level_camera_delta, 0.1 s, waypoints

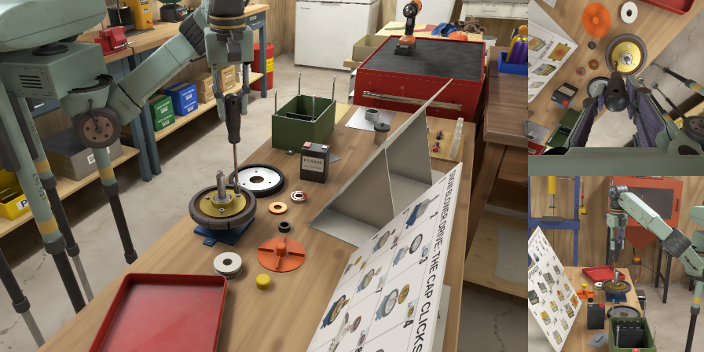R -69 282 725, -1 100 3, -98 -1 -19, 31. Base. Camera 570, -1 53 85, 100 2 0

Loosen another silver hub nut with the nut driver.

R498500500500583498491 B500500500
